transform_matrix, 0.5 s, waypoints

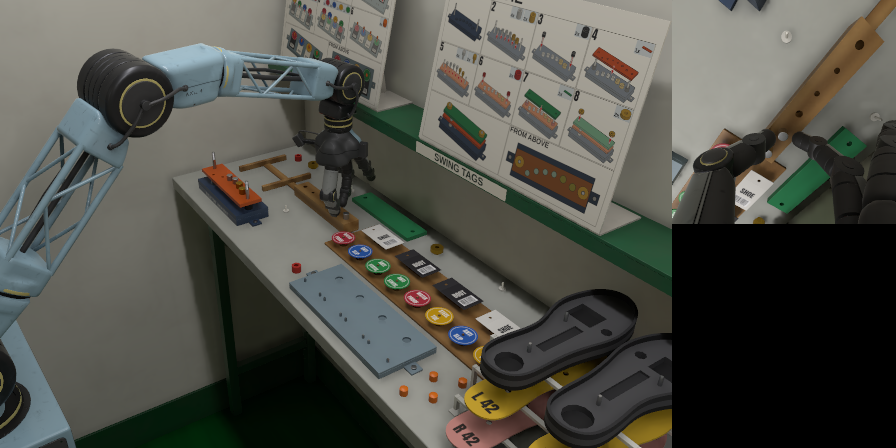R 849 77 50, 0 0 -100, 85 53 0, 21, tips 0 -23 176, 30 123 158, 0 21 178, -30 125 157. Base. Camera 68 -1015 783, 50 70 -51, 81 -58 -1
matrix: -0.529 0.849 -0.001 0.849 0.849 0.529 -0.001 0.077 -0.001 -0.002 -1.000 0.050; gripper: 0.021; thumb: 0.000 -0.023 0.176; index: 0.030 0.123 0.158; middle: 0.000 0.021 0.178; ring: -0.030 0.125 0.157
base: 0.000 0.000 0.000

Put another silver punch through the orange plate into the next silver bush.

matrix: -0.529 0.849 0.000 0.849 0.849 0.529 -0.001 0.078 -0.001 -0.001 -1.000 0.048; gripper: 0.011; thumb: 0.000 -0.019 0.176; index: 0.030 0.125 0.157; middle: 0.000 0.015 0.178; ring: -0.030 0.124 0.158
